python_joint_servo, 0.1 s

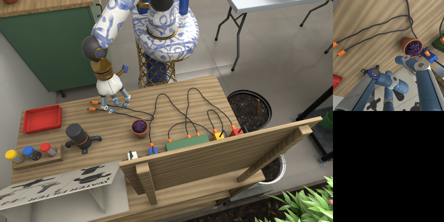R joints 9 37 -39 98 40 53 -79, 482 -282 146, 17 5 -98, 96 21 18, 37, tips 0 29 102, 22 12 147, -22 13 147. Torso joints 538. Base. Camera 955 -207 818, -51 13 -85, 25 97 0
arm.servo_j([0.166, 0.642, -0.681, 1.707, 0.692, 0.926, -1.374])
arm.gripper.move(0.037)
arm.move_thumb(0.000, 0.029, 0.102)
arm.move_index(0.022, 0.012, 0.147)
arm.move_middle(-0.022, 0.013, 0.147)
torso.move(0.538)
base.move(0.000, 0.000, 0.000)

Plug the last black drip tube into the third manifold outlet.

arm.servo_j([0.135, 0.623, -0.754, 1.785, 0.769, 0.866, -1.239])
arm.gripper.move(0.036)
arm.move_thumb(0.000, 0.028, 0.102)
arm.move_index(0.021, 0.012, 0.147)
arm.move_middle(-0.022, 0.012, 0.147)
